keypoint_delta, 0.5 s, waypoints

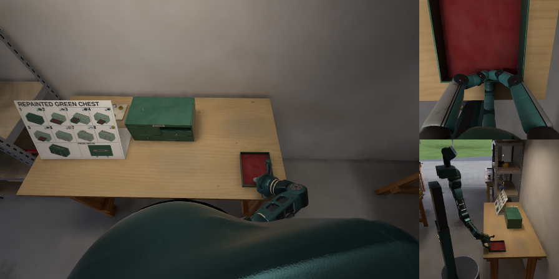R 237 858 299, 1 95 31, 85 16 -50, 0, tips 0 -7 151, 5 3 152, -10 6 151. Base. Head -26 57. Camera 876, 0 84 54, 100 0 0

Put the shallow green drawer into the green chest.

R500474496474491522528503491t500525482i469482470m533481473 B500500500
